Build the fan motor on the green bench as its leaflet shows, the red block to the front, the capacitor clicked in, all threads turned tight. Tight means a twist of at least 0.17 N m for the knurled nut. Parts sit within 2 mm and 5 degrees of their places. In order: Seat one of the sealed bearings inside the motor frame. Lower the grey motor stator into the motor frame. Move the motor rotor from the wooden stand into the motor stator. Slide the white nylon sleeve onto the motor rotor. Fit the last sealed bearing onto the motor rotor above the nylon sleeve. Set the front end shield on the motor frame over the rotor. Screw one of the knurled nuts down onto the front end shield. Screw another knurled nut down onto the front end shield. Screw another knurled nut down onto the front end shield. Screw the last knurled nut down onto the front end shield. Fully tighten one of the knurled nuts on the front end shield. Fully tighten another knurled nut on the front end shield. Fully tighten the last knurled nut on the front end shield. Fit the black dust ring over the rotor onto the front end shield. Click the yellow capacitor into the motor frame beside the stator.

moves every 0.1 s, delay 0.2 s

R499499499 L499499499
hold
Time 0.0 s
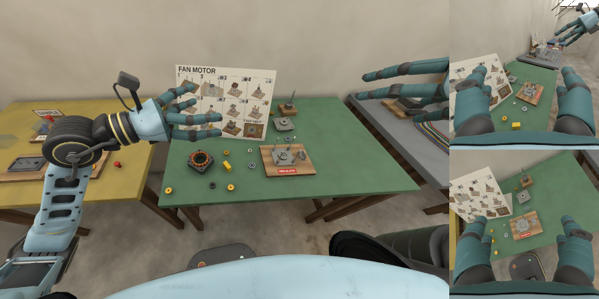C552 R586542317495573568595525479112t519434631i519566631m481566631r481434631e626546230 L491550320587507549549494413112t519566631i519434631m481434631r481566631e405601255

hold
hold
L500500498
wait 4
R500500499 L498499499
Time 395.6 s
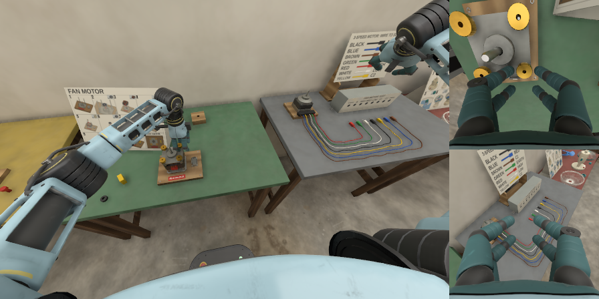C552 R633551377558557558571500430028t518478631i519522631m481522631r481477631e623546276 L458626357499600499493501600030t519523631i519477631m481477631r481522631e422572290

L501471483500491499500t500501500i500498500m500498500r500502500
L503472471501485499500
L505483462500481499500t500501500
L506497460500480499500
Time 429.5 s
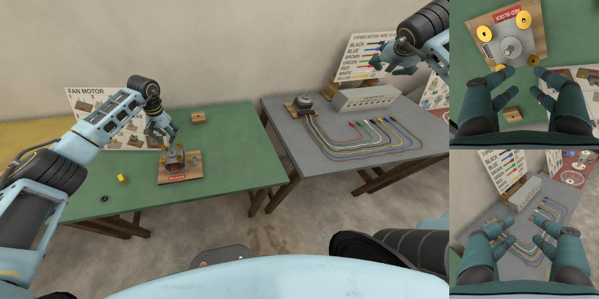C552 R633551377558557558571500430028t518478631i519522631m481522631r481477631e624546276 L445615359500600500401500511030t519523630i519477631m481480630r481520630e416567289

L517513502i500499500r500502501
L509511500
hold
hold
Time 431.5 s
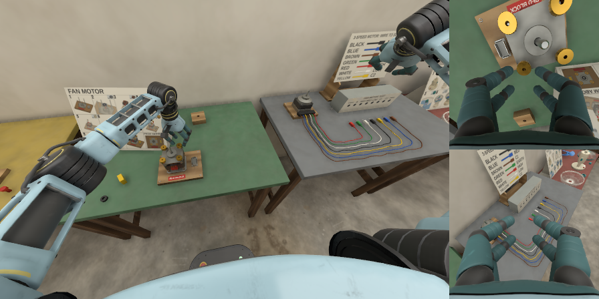C552 R633551377558557558571500430028t518478631i519522631m481522631r481477631e623546276 L454624361500600500401500514033t518524631i519476631m481475631r481524631e422571290

hold
hold
hold
L499499499
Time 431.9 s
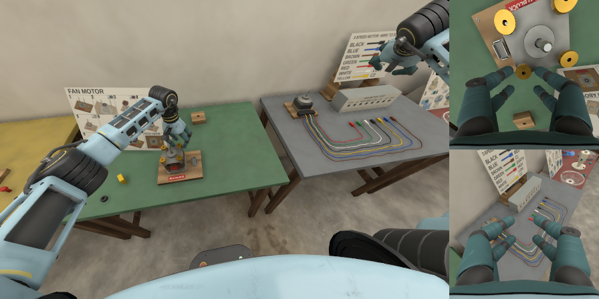C552 R633551377558557558571500430028t518478631i519522631m481522631r481477631e623546276 L454626360500600500401500514033t518524631i519476631m481475631r481524631e422571290

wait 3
L500499499t500499500i500504499m500505499r500496499
L500499499500501500500t500492498i500513496m500514496r500486496
Lt500491501i500510500m500506500r500490500
Lt500491501i500503501m500504501r500497501
Lt500503501i500496501m500501502r500499502
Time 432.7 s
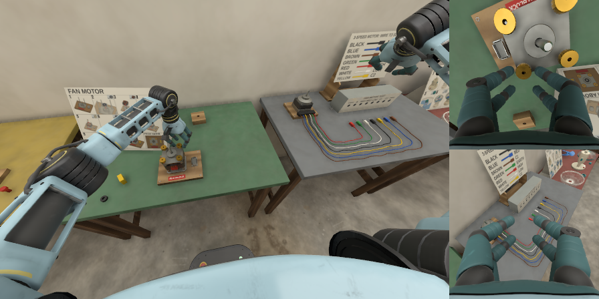C552 R633551377558557558571500430028t518478631i519522631m481522631r481477631e623546276 L454626361500600500401500515024t518520630i519481630m481482630r481518630e423571290

Lt500497499i500503499m500502500r500499500
Lt500485494i500524491m500520491r500479491
Lt500473487i500539478m500535478r500464478
Lt500468481i500545468m500540469r500460469
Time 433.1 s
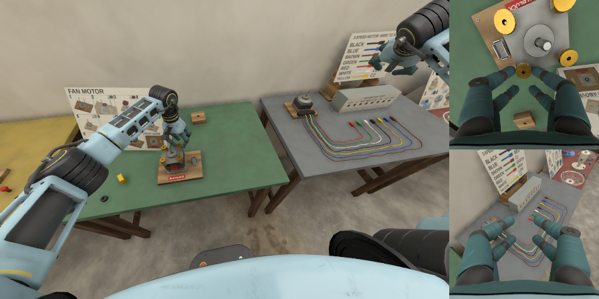C552 R633551377558557558571500430028t518478631i519522631m481522631r481477631e624546276 L454626361500600500401500515024t518519631i519479631m481484631r481515631e423571290

L500499499500501500500t500469482i500543470m500531476r500470476
L501499499500505500500t500470483m500530477r500471477
L502499499501510500500t500471484i500543471m500529478
L503499499501516500500r500471478
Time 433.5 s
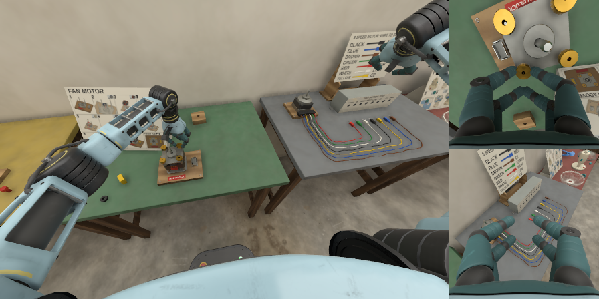C552 R633551377558557558571500430028t518478631i519522631m481522631r481477631e624546276 L454626361500600500401500515018t518516630i519482631m481495627r481504627e423571290

L503499498501520500500
L503499498500523500500
L503499497500524500500
L503499497500524500500t500472485i500542472m500529479r500472479
